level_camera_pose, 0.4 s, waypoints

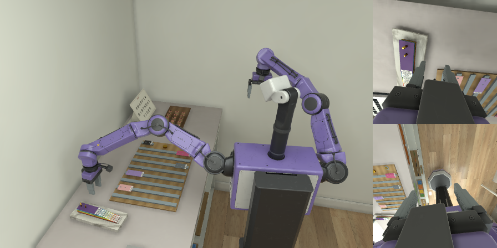R 386 729 1431, 0 100 0, 100 0 -9, 94. L -425 1056 1084, -1 100 0, 29 0 96, 47. Base. Camera 1998, 1 54 84, 100 -1 0
R596682608500600500600500491094 L394764521499600500529500596047 B500500500

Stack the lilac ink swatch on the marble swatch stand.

L416765555500600500523500597047
